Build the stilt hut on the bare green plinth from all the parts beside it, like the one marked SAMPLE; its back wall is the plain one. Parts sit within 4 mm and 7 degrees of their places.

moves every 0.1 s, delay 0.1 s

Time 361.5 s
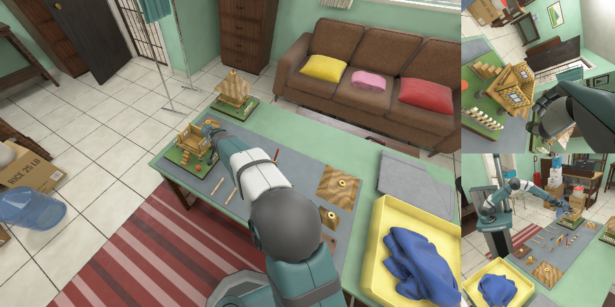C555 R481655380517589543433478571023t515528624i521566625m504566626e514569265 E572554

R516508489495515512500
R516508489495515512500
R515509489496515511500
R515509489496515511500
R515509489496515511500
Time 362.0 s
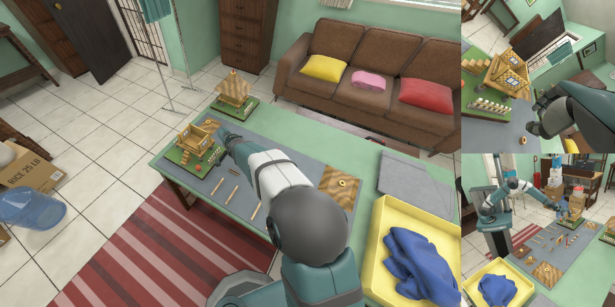C555 R496659375504595531462473588023t515528624i521566625m504566626e521564264 E572554

R515508489496515511500
R515508490496516511500
R515508490496516511500
R515509490497516511500
R515509490497516511500
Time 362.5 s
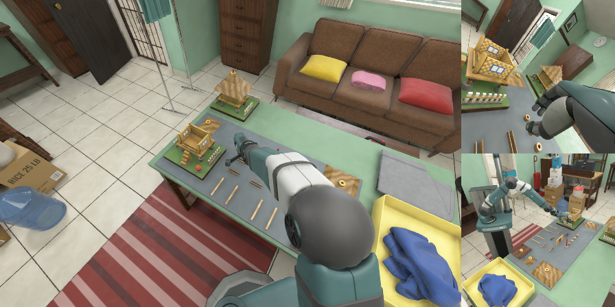C555 R508663371491596525489474596023t515528624i521566625m504566626e526562263 E572554

R515509490497516511500
R515509490498515511500
R515509490498516511500
R515509490498516511500
R515509490498516511500
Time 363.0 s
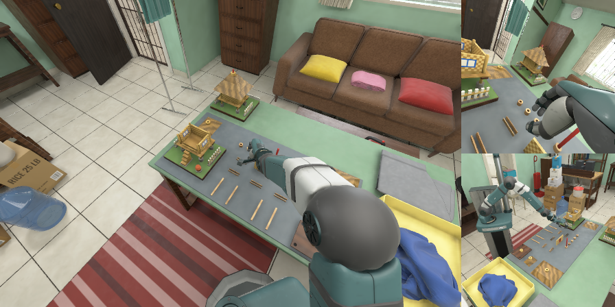C555 R521667367477594525519480596023t515528624i521566625m504566626e531561263 E572554

R514509490498516511500
R514509491498515510500
R513509492499515510500
R510512492499513508500
R505516494499510506500
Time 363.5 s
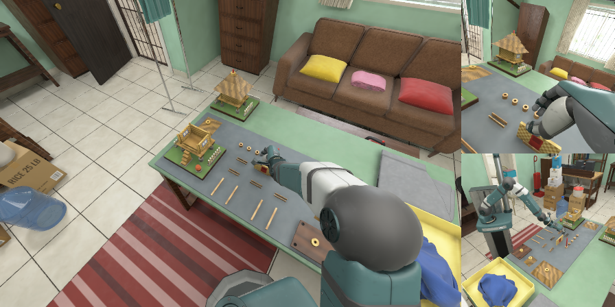C555 R534671362464589529547490588023t515528624i521566625m504566626e537561263 E572554

R498518496500507503500
R493516498
R490512499
R488506500500501499500
R488503500
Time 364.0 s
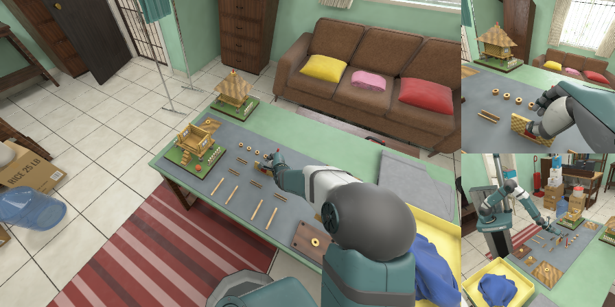C555 R538678361461586533556494583023t515528624i521566625m504566626e539564266 E572554

hold
R488501500
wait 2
R488504500
R489509500
R489515500
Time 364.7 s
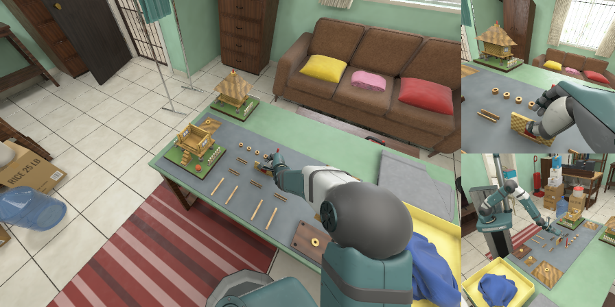C555 R538679361461586532556494583023t515528624i521566625m504566626e539565266 E572554

R489517500
R488516500
R488511500
hold
hold
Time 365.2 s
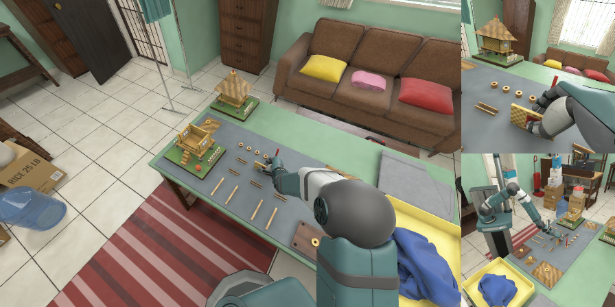C555 R539687361461586532556494583023t515528624i521566625m504566626e540570270 E572554

hold
R488501500t500505500i500495500m500494500
hold
Ri500495500m500494500
Rt500504500i500495500m500494500
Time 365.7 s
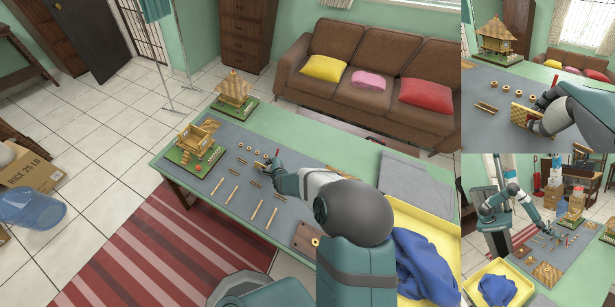C555 R539687361461586533556494583014t515532624i521562625m504561626e540570270 E572554

Rt500504500i500495500m500494500
Rt500504500i500494500m500494500
Rt500504500i500494500m500494500
Rt500499500i500494500m500499499
Rt500504499i500498499m500498499
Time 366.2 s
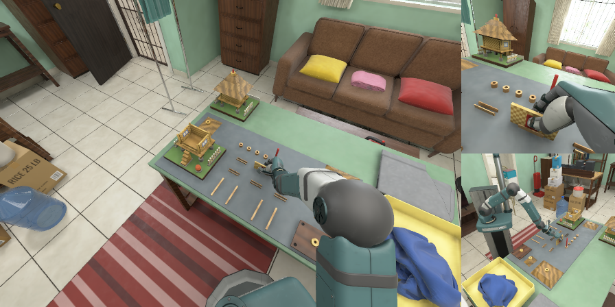C555 R539687361461586533556494583003t515536625i521554626m504554627e540570270 E572554

Rt501509497i499496498m500497498
Rt501515495i499494497m500495498
hold
Ri500492497m501494498
Rm501494497
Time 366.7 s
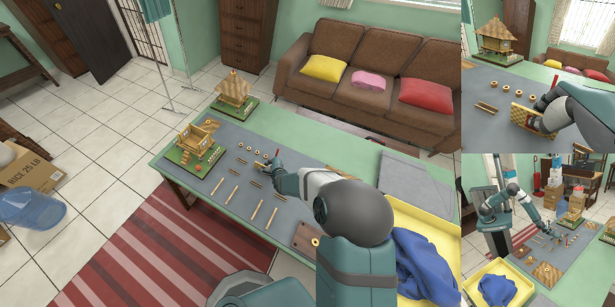C555 R539687361461586533556494583001t515537624i521554626m504554626e540570270 E572554

hold
hold
R488495500
R487488500
R482479501
R475474502500499500500
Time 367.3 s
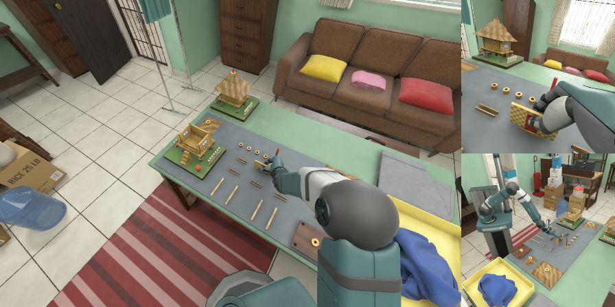C555 R539684361461586532556494583001t515537624i522553626m504553626e540569269 E572554

R461475504500496499500
R448480505500494499500
R438483506500492499500
R434483506500492499500
R433483505500492499500
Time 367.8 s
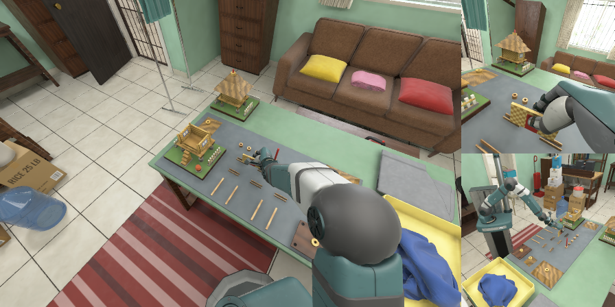C555 R519671364457586527545494589001t515537624i522553626m504553626e531563264 E572554

R434484505501492500500
R437485504501493500500
R444488502500494499500
R456491501500496499500
R467494499500498499500
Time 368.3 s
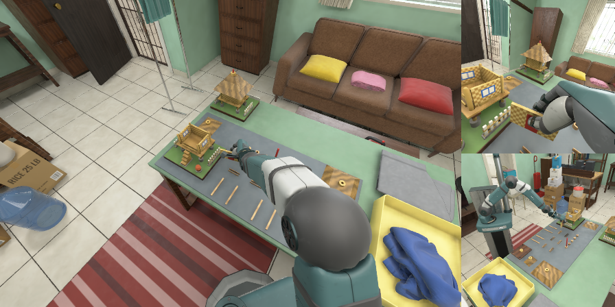C555 R497665367454586522534494594001t515537624i522553626m504553626e524562263 E572554

R477497498
R483499497
R486501496501501500500
hold
hold
